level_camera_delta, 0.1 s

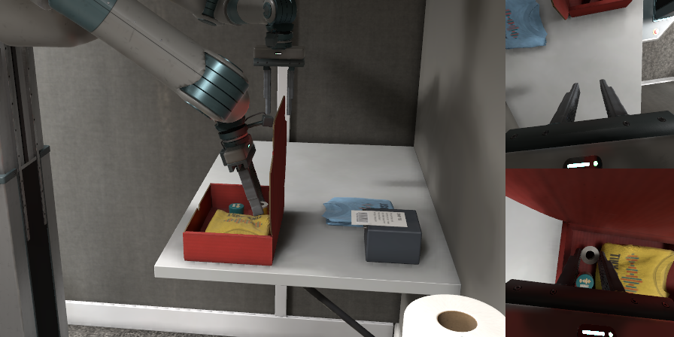R 14 602 1445, 31 95 -4, -14 0 -99, 35. L 68 422 1677, 0 100 -1, -99 0 14, 44. Base. Camera 634, 0 33 94, 100 0 0

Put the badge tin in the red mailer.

R500503501500500500497 B500500500
